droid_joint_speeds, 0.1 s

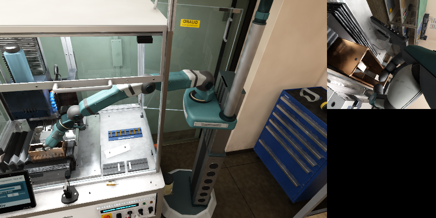R joints -23 77 34 19 -74, 846 308 1153, 69 -33 -64, 24 94 -23, 3, tips 18 32 107, 19 54 107, 7 44 63. Torso joints 901. Base. Camera 323 1013 1958, -4 -79 -62, -100 0 7

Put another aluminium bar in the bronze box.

[-0.04, -0.78, 1.42, -0.62, 0.46, 0.89, 0.000, 0.004, -0.010, -0.005, 0.034, -0.001, 0.000, -0.005, 0.031, -0.001, 0.000, 0.000, 0.00]
